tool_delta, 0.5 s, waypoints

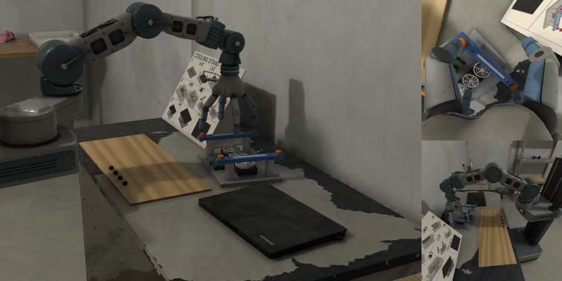R 61 522 1742, -1 100 0, 97 1 26, 156, tips 0 -87 158, 88 0 158, 0 88 157, -87 0 157. Base. Camera 641, 0 32 95, 100 -1 0

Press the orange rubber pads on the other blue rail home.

R500500514499500500499t500500499i500500500m500500500r500500500 B500500500
